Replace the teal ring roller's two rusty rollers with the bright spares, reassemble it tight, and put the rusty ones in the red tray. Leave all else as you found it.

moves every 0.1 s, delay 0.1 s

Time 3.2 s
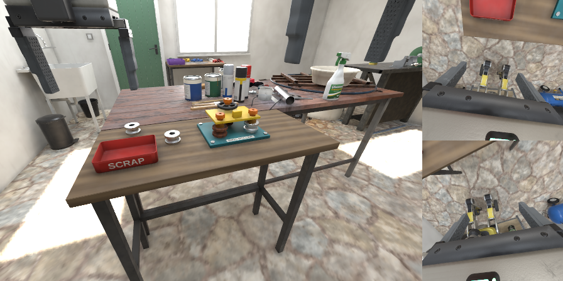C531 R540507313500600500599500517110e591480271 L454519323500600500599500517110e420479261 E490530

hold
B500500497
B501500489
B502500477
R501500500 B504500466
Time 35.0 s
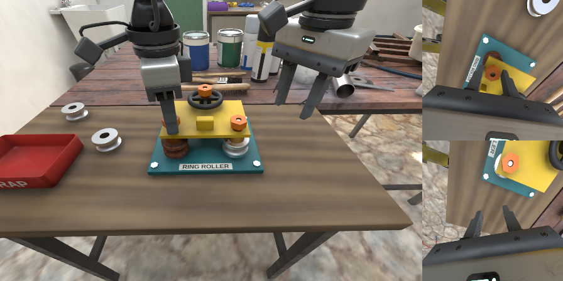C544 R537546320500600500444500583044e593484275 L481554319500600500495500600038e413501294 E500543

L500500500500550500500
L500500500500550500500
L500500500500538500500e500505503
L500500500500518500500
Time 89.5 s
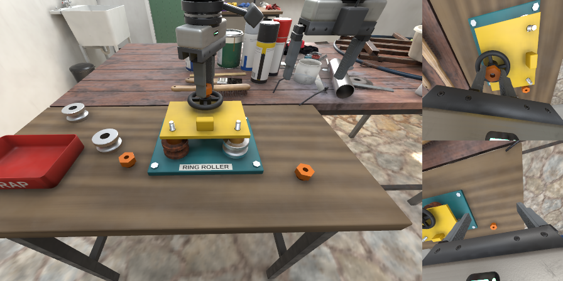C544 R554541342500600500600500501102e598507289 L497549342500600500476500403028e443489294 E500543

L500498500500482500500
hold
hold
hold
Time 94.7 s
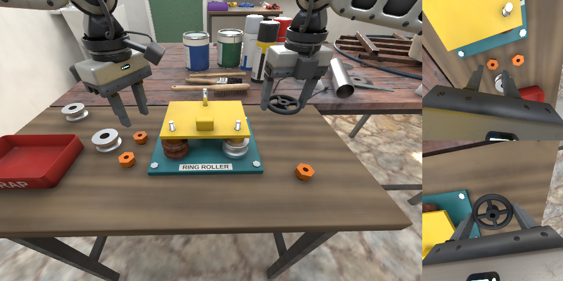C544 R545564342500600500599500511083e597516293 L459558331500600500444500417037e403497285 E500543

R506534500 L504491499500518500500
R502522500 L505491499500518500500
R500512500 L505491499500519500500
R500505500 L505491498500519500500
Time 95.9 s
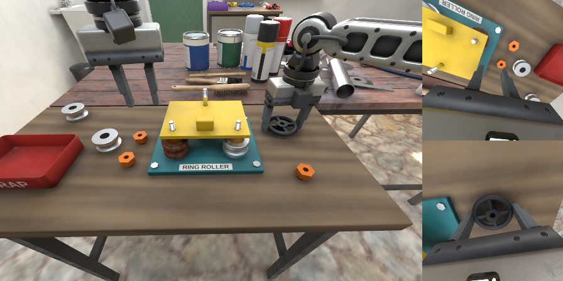C544 R547576342500600500599500511083e599520293 L467547328500600500401500490037e408496287 E500543

L509496498500518500500
L509496498500518500500
L509496497500519500497
L510497497500519500500
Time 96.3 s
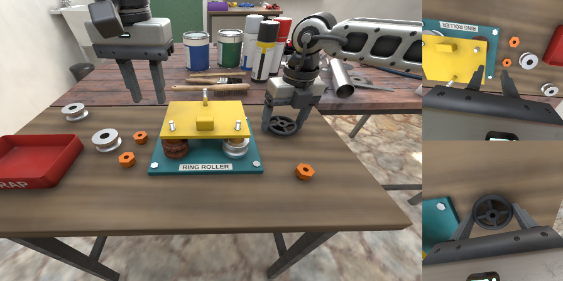C544 R547575342500600500599500511083e599520293 L471545327500600500402500518034e410496289 E500543

L510497497500518500500
L510497497500518500500
L510498497500518500500
L510499497500519500500
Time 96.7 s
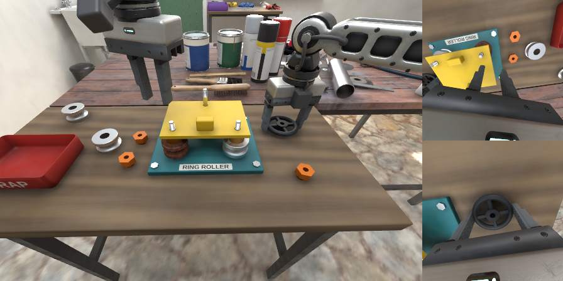C544 R547575342500600500599500511083e599520293 L476544326500600500411500545034e413497291 E500543

L510499497500519500500
L510498497500518500500e507499503
L510499497500518500500e507498502
L511499497500519500500
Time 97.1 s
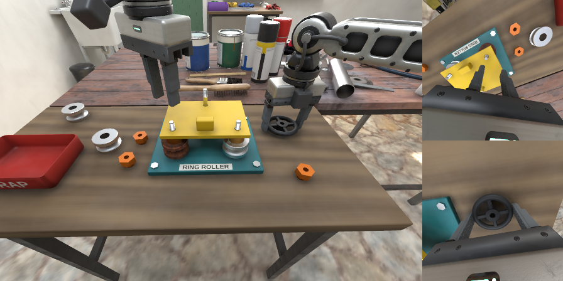C544 R547575342500600500599500511083e599520293 L480544324500600500428500569034e416496293 E500543

L510499497500519499500
L510499497500518499500
L510499497500518500500
L511499497500518500500
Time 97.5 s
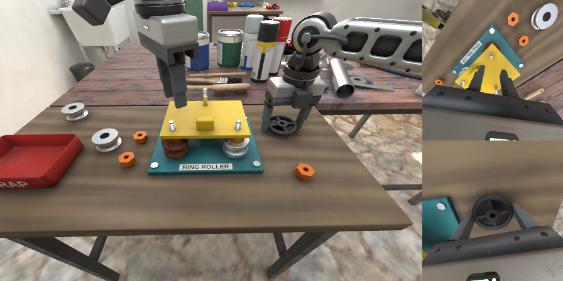C544 R547575342500600500599500511083e599520293 L485543323500600500450500587034e419497294 E500543

L510499497500518500500
L510500497500519500500
L510500497500519500497
L510501497500518500500
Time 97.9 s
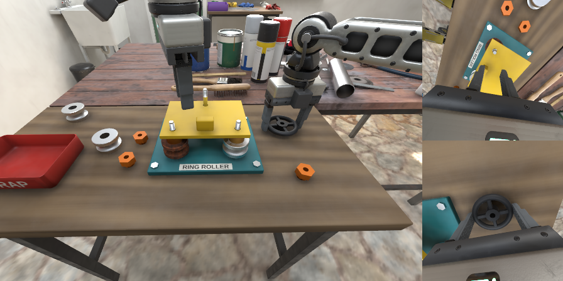C544 R547575342500600500599500511083e599520293 L490543322500600500477500597031e423499296 E500543

L511503497500517500500
L516511496500514500500
L519520494500509500500
L513528496e507508506
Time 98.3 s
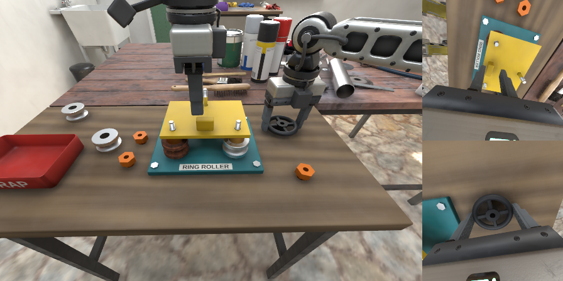C544 R547575342500600500599500511083e599520293 L496548320500600500498500600031e427501299 E500543

L504530499e500510505
L500519500e498507503
L499506500500500500500
hold
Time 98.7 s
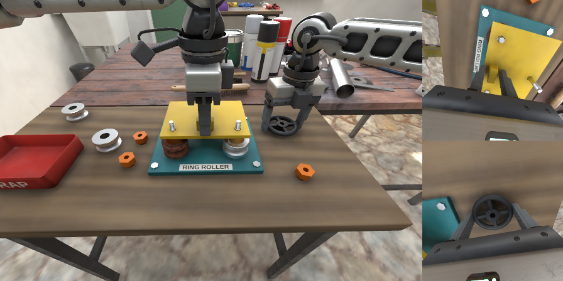C544 R547576342500600500599500511083e599520293 L497556319500600500498500600031e428504301 E500543

L500500500500500500468
hold
hold
hold
